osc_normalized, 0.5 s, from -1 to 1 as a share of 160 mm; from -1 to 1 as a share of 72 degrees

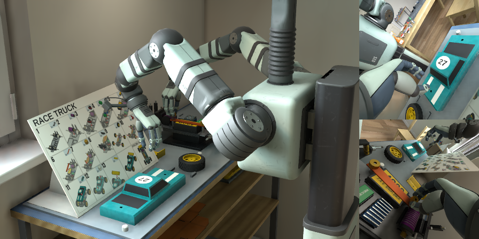R 551 -300 123, 0 1 -100, 1 100 1, 11, tips 13 26 104, 20 50 105, 5 50 106, -8 36 47. L 434 52 150, 0 -1 -100, 97 -24 1, 24, tips 13 -21 104, 20 -57 106, 5 -57 106, -9 -34 55. Base. Camera -377 1283 772, 46 -82 -35, -87 -49 -1

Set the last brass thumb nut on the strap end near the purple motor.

[0.011, 0.000, -0.041, -0.002, -0.008, 0.004, 1.00, -0.006, 0.002, -0.002, 0.000, 0.000, 0.000, 0.002, -0.008, -0.007, 0.000, 0.000, 0.000, 0.000, 0.000, 0.000, 0.000, 0.000, 0.000, 0.41, 0.000, 0.000, 0.000, 0.000, 0.000, 0.000, 0.000, 0.000, 0.000, 0.000, 0.000, 0.000, 0.000, 0.000, 0.000]
